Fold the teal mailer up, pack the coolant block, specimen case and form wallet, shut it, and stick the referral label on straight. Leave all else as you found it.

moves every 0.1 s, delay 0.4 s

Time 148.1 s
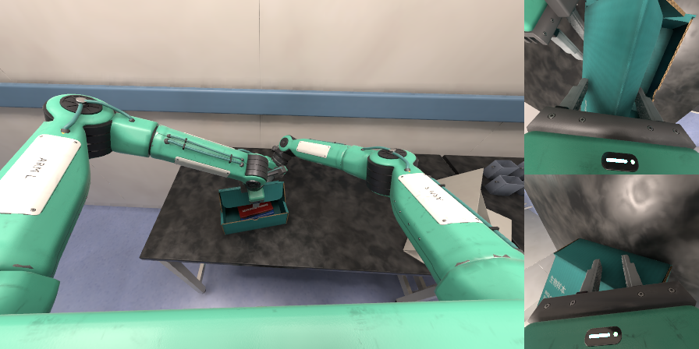C549 R500665383442575469575564517035e583586331 L496648359495595530518530406077e417553332 E499549

L501506489498500500500
L501503491
hold
L500500496
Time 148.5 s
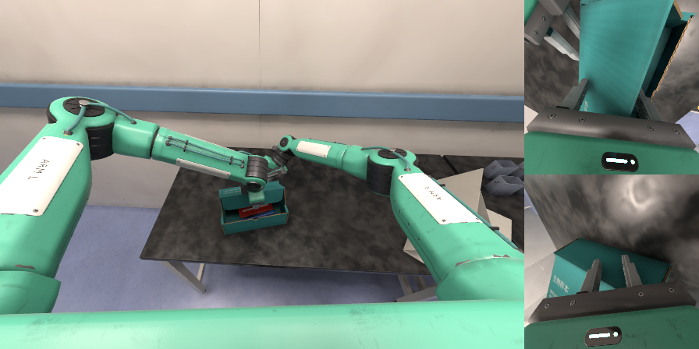C549 R500664384442575469575564517035e583586331 L496650359495596529518529406076e417555333 E499549

hold
hold
hold
L500502497495500499500
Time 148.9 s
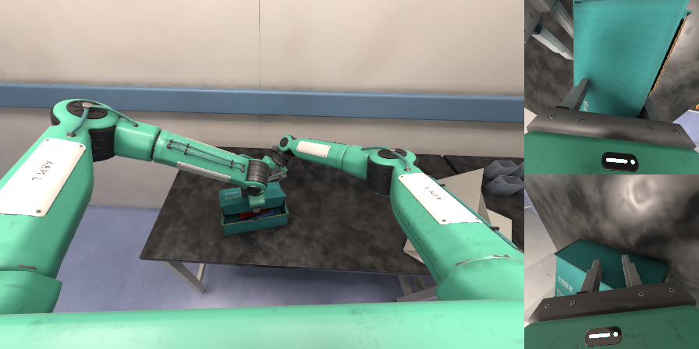C549 R500665383442575469575564517035e583586331 L497652356495596528518528406076e417556332 E499549

L501504495491500498500
L501499492493500499500
L501493490
L502489487
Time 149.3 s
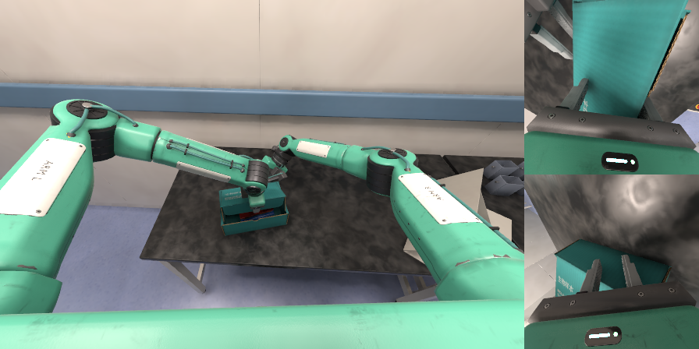C549 R500664383442575469575564517035e583586331 L497652356495596527518527405076e417556333 E499549

L503489484e501492501
Re494499501 L503493483
L503498485
L502505487497500499500
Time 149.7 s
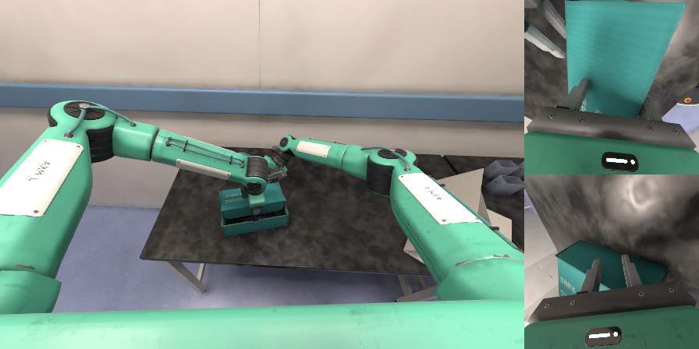C549 R500665383442575469575564517035e583586331 L497651352496598519518520404076e416556332 E499549

L502512489493500498500
L501517490490500498500
L501523490488500498500
L501529490486501498500
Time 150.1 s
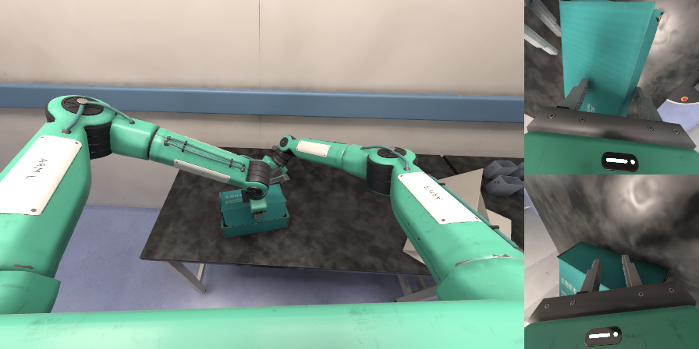C549 R500665384442575469575564517035e582585331 L498649347496598520518520404076e417554333 E499549

L501535489485501498500
R501501501 L501501502500500500500
hold
hold
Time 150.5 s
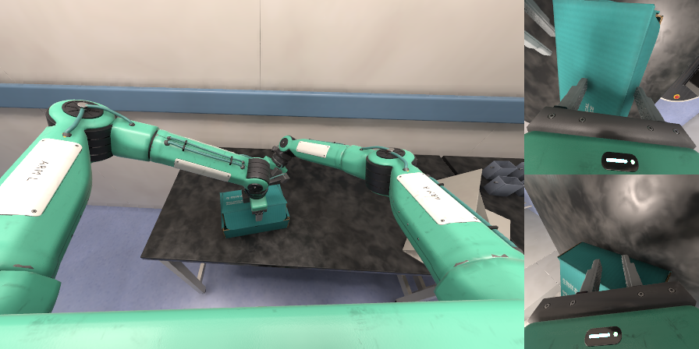C549 R500665384442576469575564518035e582586333 L499650347498599514519514403080e417556334 E499549

hold
hold
L499498499500500500525
R500500497 L500493494504500501500
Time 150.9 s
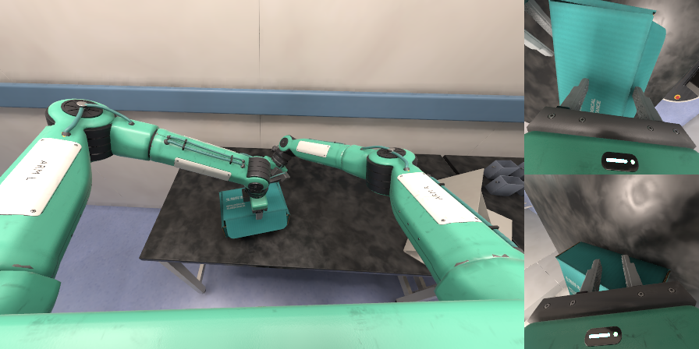C549 R500665383442575468575564517035e582585331 L499649346498599514519514403075e416555332 E499549

R500499493 L502489487510500502500
R501499492 L503495478519500504500
R501499492 L502504473527501506500
L503511478529501506500
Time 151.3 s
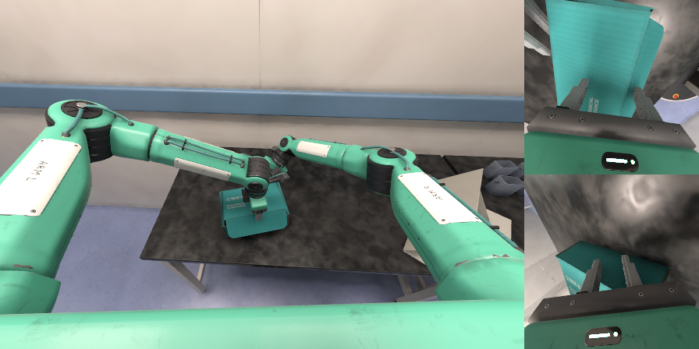C549 R500665383442575469575564517035e583585331 L499649346498599514519514403087e416556332 E499549

L502516486527500506500e546520505
R500500499 L501521494524500505500e543525502
L500522500522500504500e537528499
L499518504516500503500
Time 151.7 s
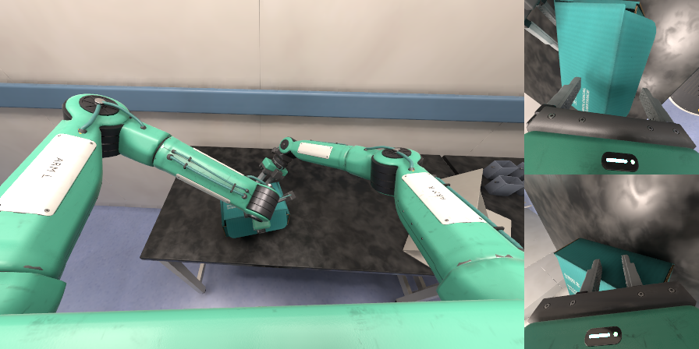C549 R500665381442575469575564518035e585585331 L500649337492590543516544412100e423554334 E499549

L498511506510500502500
L498505504
hold
L499500500500500500500
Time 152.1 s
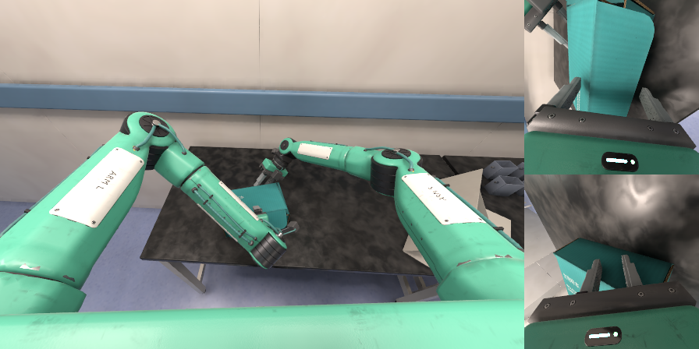C549 R500666381442575469574564517035e585585331 L500658335487569571513572432100e441565335 E499549

hold
hold
hold
L499500499
R499499499 L498500499
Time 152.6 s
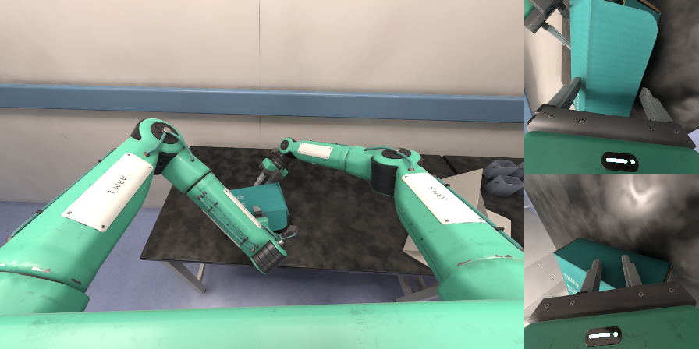C549 R500665381442575469575564517035e585585331 L500660338486565575512576436100e445568334 E499549

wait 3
L499496503497500499500
L498493507495500499500
L497491509493500499500
L498490508492500498500
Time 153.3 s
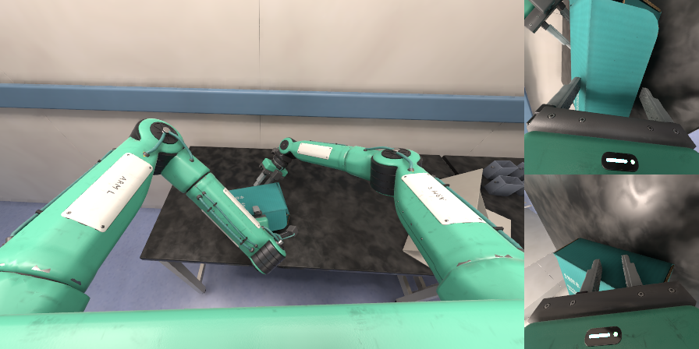C549 R500665381442575469575564517035e585586331 L500660337486565575512576436100e444568334 E499549

L498489507492500498500
L499489506491500498500
L499489506491500498500e484482500
L498489507491500498500
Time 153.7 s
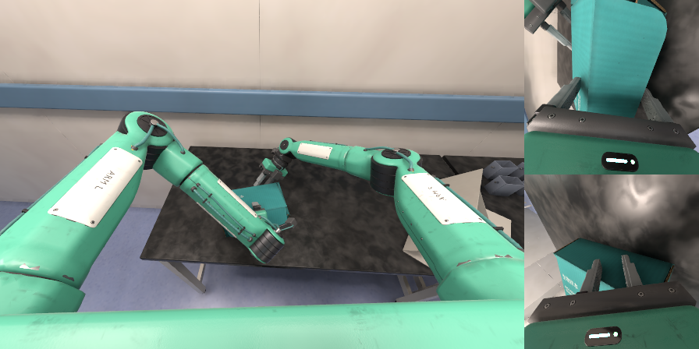C549 R500665381442575469575564517035e585586331 L499657341487571569513571430100e440564335 E499549

L498491508491500498500
L498493509491500498500
L497494510491500498500
L497496511491500498500
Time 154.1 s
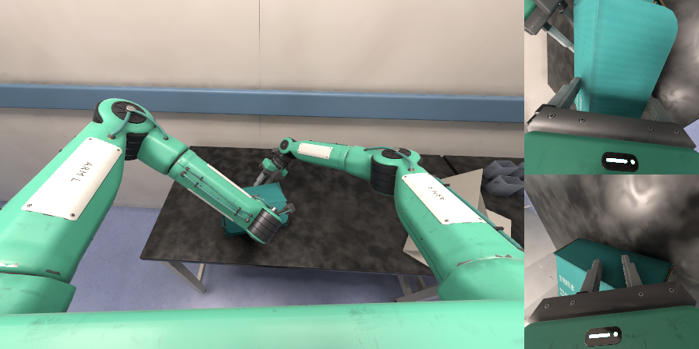C549 R500665381442575469575564517035e585585331 L499653344489580560515561422100e433557335 E499549

L497501511490500498500
L498503511490500498500
L498505510490500499500
L497507509489500499500
